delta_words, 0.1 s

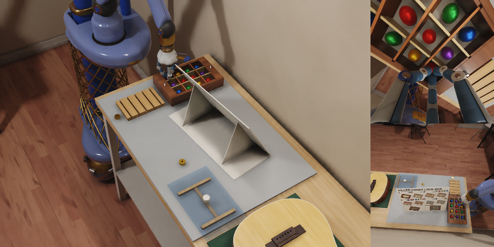R -77 1377 1565, 0 100 0, -74 0 -67, 4, tips 0 -10 147, 8 5 146, -9 6 147. Base. Camera 1441, 0 73 68, 100 0 0

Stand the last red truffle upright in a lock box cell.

R left 2 down 1 near 1 close 1t500500500i500500500m500500500 B500500500
